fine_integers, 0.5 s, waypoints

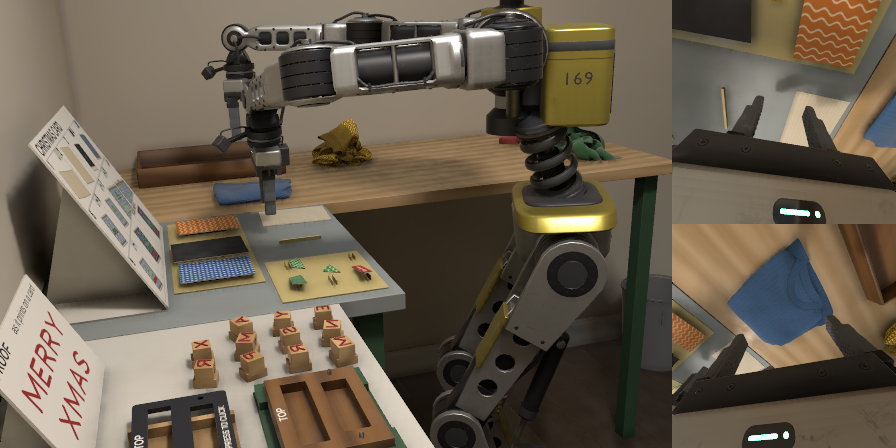R 627 -244 149, -1 0 -100, 0 -100 0, 110. L 497 42 54, 4 -10 -99, 39 -91 11, 55. Base. Camera 100 1323 419, 19 -94 -30, -98 -19 -5
62748,-24396,14880,31410,12,-88,10966,49657,4163,5435,29715,6144,329,5506,0,0,0

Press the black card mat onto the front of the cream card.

62747,-24402,14814,31409,10,-92,10966,56584,17945,5373,30476,7267,-42,10952,-5,0,-3
